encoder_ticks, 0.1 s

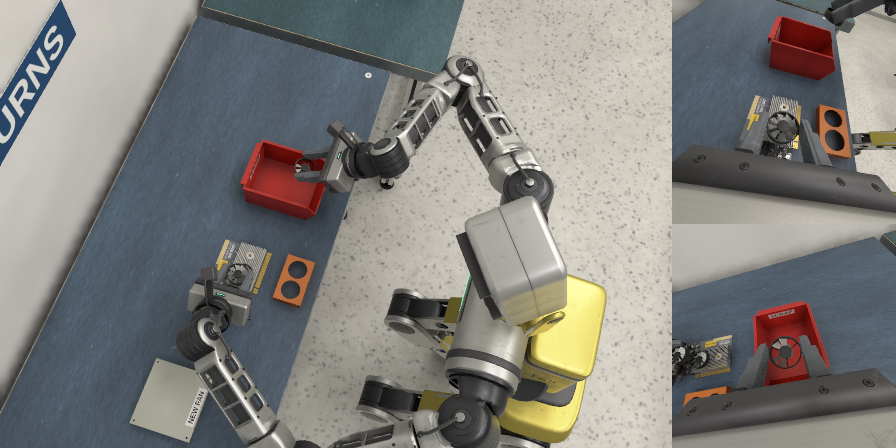R joints 79 54 -67 132 -134 89 70, 477 -184 130, 77 1 -64, 2 -100 0, 43. L joints 63 33 -49 80 -76 75 -51, 532 63 75, 4 -80 -59, -100 -5 0, 42. Torso joints 217. Base. Camera 275 449 1377, 8 -39 -92, -94 -32 6
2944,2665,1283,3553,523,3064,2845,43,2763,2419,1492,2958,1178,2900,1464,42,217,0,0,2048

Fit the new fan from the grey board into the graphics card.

2943,2665,1284,3554,523,3063,2845,25,2753,2401,1482,2948,1170,2889,1450,25,217,0,0,2048
